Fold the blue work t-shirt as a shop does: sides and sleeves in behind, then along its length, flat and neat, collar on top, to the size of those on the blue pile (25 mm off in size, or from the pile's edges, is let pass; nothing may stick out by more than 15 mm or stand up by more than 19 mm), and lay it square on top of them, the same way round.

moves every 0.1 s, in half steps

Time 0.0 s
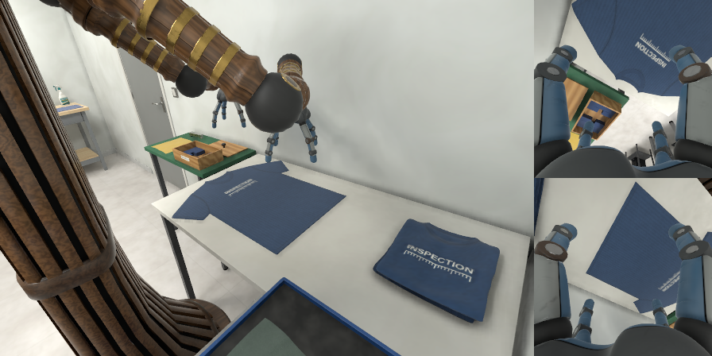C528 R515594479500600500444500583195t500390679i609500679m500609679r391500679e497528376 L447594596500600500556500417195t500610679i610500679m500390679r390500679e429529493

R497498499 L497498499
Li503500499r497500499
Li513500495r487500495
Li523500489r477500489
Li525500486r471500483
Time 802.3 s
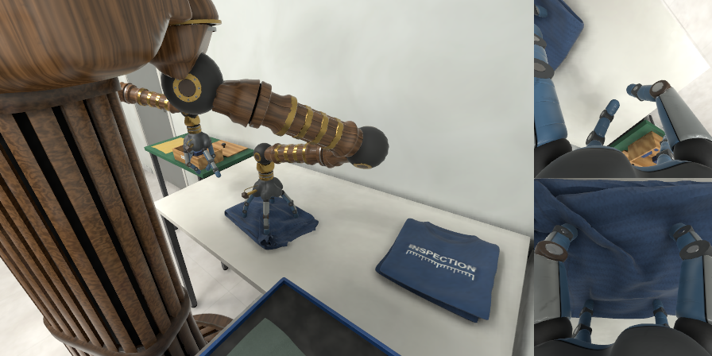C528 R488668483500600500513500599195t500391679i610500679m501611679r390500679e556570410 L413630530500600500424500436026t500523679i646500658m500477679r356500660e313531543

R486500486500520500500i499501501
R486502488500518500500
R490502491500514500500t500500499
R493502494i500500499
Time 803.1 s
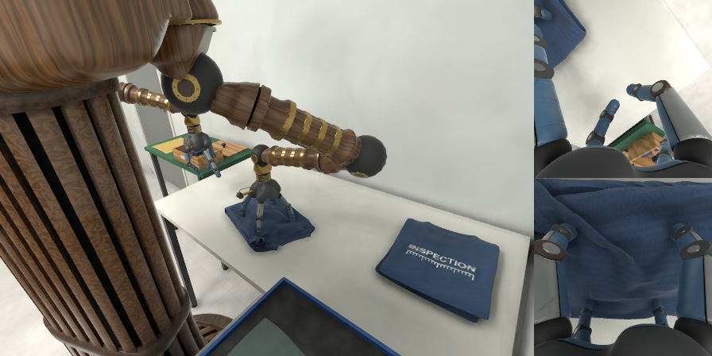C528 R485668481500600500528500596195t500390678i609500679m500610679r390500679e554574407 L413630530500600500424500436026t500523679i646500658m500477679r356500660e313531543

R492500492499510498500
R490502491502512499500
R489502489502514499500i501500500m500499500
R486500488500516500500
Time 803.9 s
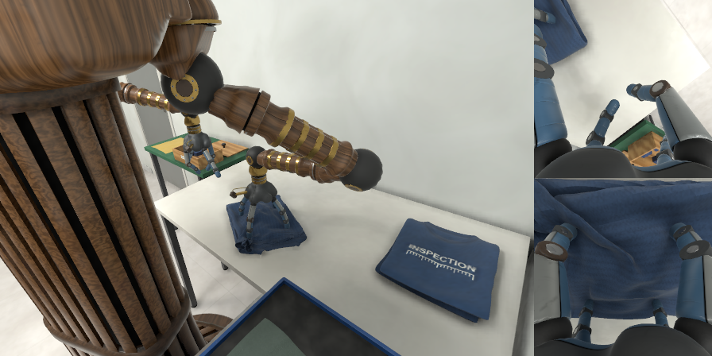C528 R480668477500600500550500586195t500390679i610500679m500609679r390500679e551580402 L413630530500600500424500436026t500523679i646500658m500477679r356500660e313531543

R485500485501522497500r500500501
R483502485500524500500m500500501
R483502485500526500500e485522489
R482502484500526500500r501500500
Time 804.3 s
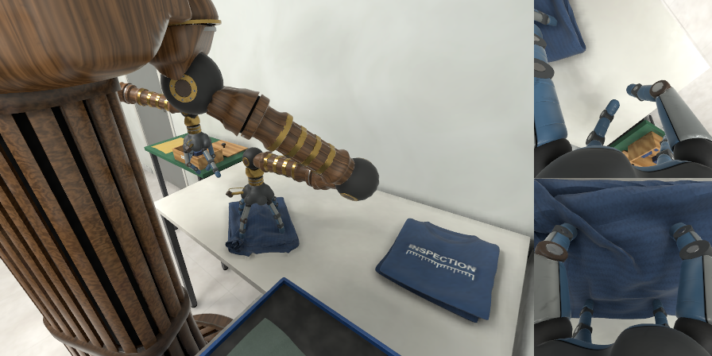C528 R477668474500600500565500576195t500390679i610500679m500610679r390500679e548585398 L413630530500600500424500436026t500523679i646500658m500477679r356500660e313531543

R482502482499526498500i499500500m500499500
R482502484499526498500
R480500484502526499500t500499499
R482500484502528499500m499499500
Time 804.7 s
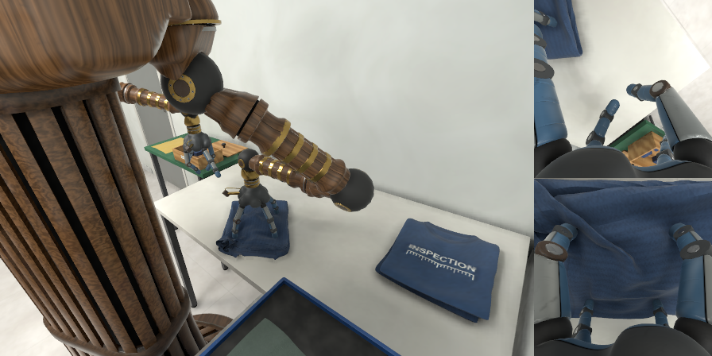C528 R474668471500600500578500562195t500390679i610500679m501610679r390500679e544590394 L413630530500600500424500436026t500523679i646500658m500477679r356500660e313531543

R482502482500528500500
R482502484500526500500i500501501
R480502484500526500500r500499499
R480502484499526498500
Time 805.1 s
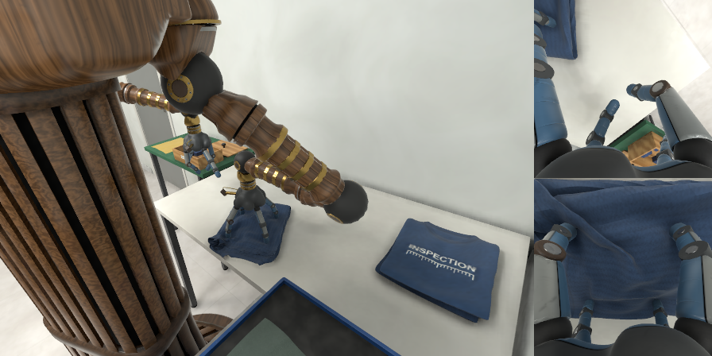C528 R470668468500600500589500546195t500390678i610500679m500610679r391500679e539595389 L413630530500600500424500436026t500523679i646500658m500477679r356500660e313531543

R482500484499526498500
R483500485500524500500m499499501
R485502485500524500500
R485502485499522498500t500500501i499500500
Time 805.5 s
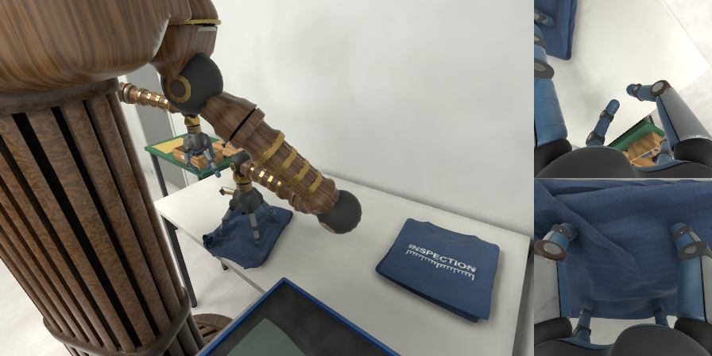C528 R467668465500600500596500529195t500390678i610500679m500610679r390500678e534600385 L413630530500600500424500436026t500523679i646500658m500477679r356500660e313531543

R486500486499520498500r500499501
R486502486500520500500e490508496
R486502488500520500500i499500500r500500501e499502503
R489502489499518498500e503498507
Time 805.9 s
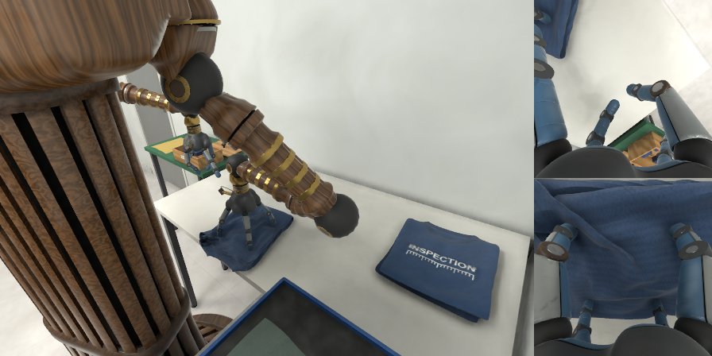C528 R464668463500600500598500517195t500390679i610500679m500610679r390499679e532601383 L413630530500600500424500436026t500523679i646500658m500477679r356500660e313531543

R491502489499514498500e503498507
R492502490500512500500m499499500e499502503
R492502490500512500500t500500499
hold
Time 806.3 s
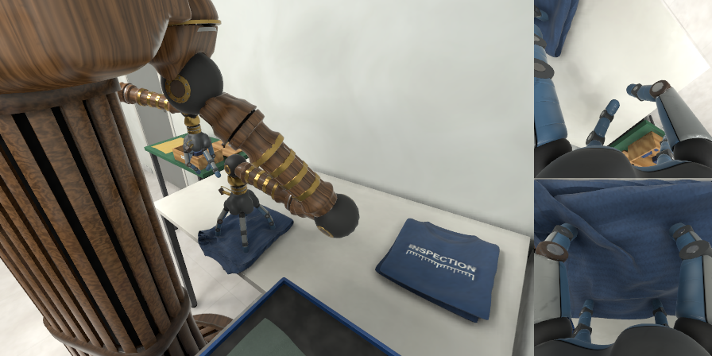C528 R463668461500600500600500508195t500390679i610500679m500609679r390500679e532601383 L413630530500600500424500436026t500523679i646500658m500477679r356500660e313531543

hold
Rt500499500
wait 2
R497490499e505496513
R497478499e516488524
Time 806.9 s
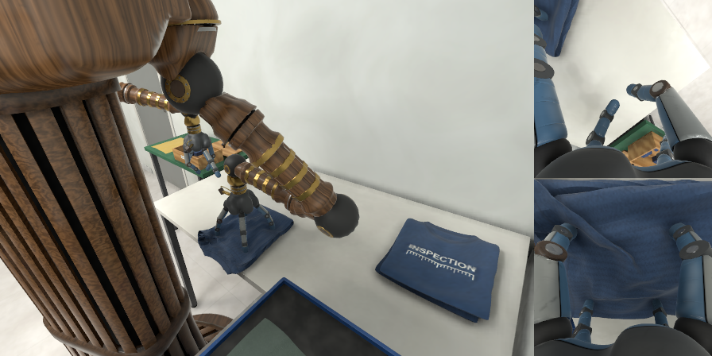C528 R463667461500600500600500507195t500390679i610500679m500609679r390500679e533601384 L413630530500600500424500436026t500523679i646500658m500477679r356500660e313531543

R500468500500498500500e524480531
R501462502m501500500e518484527
R499458503500496500500
R501460502
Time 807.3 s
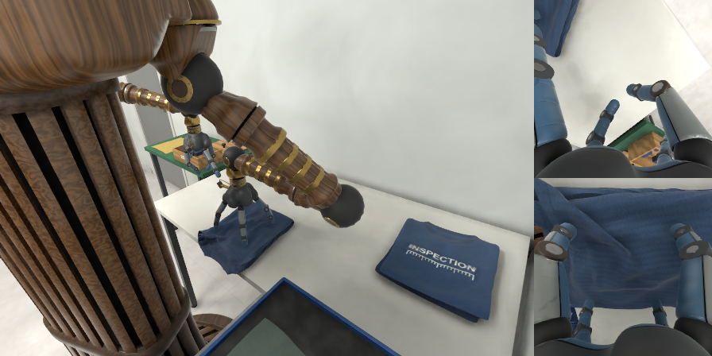C528 R463661462500600500600500508195t500390679i609500679m500609679r390500679e537598389 L413630530500600500424500436026t500523679i646500658m500477679r356500660e313531543

R500464500
R500472500499498498500i501500500
R498486501
hold
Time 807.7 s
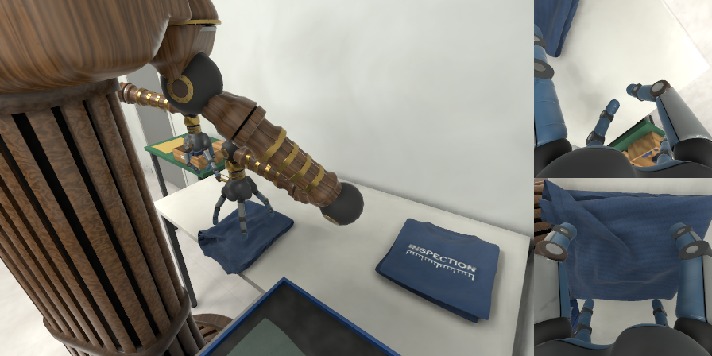C528 R463654462500600500599500510195t500390679i610500679m500609679r390500679e537598391 L413630530500600500424500436026t500523679i646500658m500477679r356500660e313531543

Ri499500500
Ri499500500
hold
Ri506500498r494500497
Ri516500493r483500492
R499498498i526500486r477500488
